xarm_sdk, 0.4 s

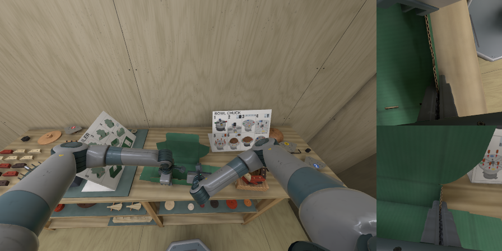R 552 -120 45, 82 -16 -55, -19 -98 -1, 2. L 474 64 16, 1 -1 -100, -98 19 -1, 3. Base. Camera 136 -8 773, 74 -8 -67, -10 -99 0
right.set_servo_cartesian([552.3, -120.1, 45.2, -179.3, -56.8, -11.6])
right.set_gripper_position(15)
left.set_servo_cartesian([474.1, 64.0, 16.5, -179.2, -0.4, -100.8])
left.set_gripper_position(18)
base.move(0.0, 0.0, 0.0)

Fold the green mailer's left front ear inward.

right.set_servo_cartesian([550.9, -119.9, 35.5, -179.6, -58.8, -11.3])
right.set_gripper_position(0)
left.set_servo_cartesian([476.2, 64.0, 16.7, -179.8, 0.0, -100.8])
left.set_gripper_position(0)
